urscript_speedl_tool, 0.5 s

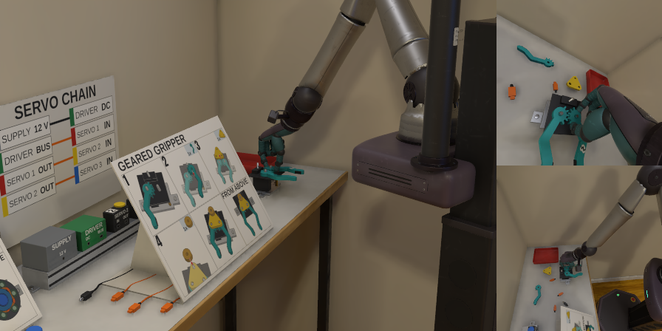R 61 584 1861, 0 100 0, -70 0 71, 12, tips 15 28 124, 15 66 125, 7 43 67, -10 40 59, -21 40 53. Base. Camera 650, 0 30 95, 100 1 0

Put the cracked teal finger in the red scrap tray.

speedl(in_tool([0.000, 0.001, -0.048, 0.00, 0.00, 0.00]), a=5)
rq_move(255)
set_thumb([0.000, 0.000, 0.000])
set_index([0.000, 0.000, 0.000])
set_middle([0.000, 0.002, -0.007])
set_ring([-0.002, 0.003, -0.004])
set_little([-0.001, 0.002, -0.002])
set_base([0.000, 0.000, 0.000])
